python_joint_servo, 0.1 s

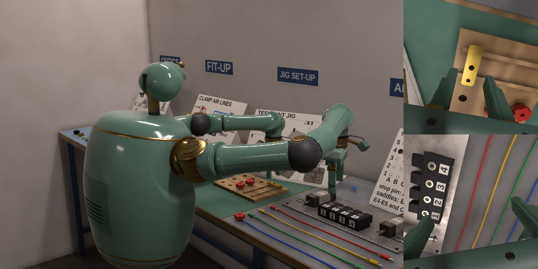R joints 127 69 -108 96 -121 119 -131, 480 -425 172, 0 -1 -100, -89 -45 0, 110. L joints 99 -10 -89 33 123 -108 -14, 615 -19 70, 0 0 -100, -100 4 0, 38. Torso joints 273. Base. Camera -697 -1320 707, 58 78 -25, 80 -60 -4
right.servo_j([2.214, 1.206, -1.882, 1.679, -2.103, 2.073, -2.283])
right.gripper.move(0.110)
left.servo_j([1.721, -0.175, -1.553, 0.583, 2.144, -1.893, -0.246])
left.gripper.move(0.038)
torso.move(0.273)
base.move(0.000, 0.000, 0.000)

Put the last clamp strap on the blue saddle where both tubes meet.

left.servo_j([1.676, -0.175, -1.561, 0.580, 2.095, -1.840, -0.274])
